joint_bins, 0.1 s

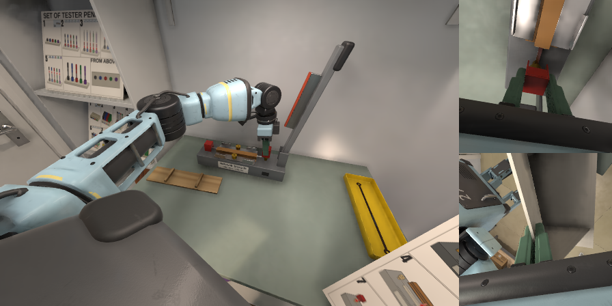R joints 154 65 -110 107 -40 107 -8, 353 -311 281, -41 28 -87, 72 -49 -50, 3. L joints 117 31 -91 64 97 -84 -37, 644 222 114, 5 -14 -99, 94 34 0, 30. Torso joints 425. Base. Head 37 39. Camera 173 51 484, 62 46 -63, 60 -80 0

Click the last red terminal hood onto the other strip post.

128 128 128 128 128 128 128 1 126 128 128 128 127 130 128 1 128 128 128 128 128 128
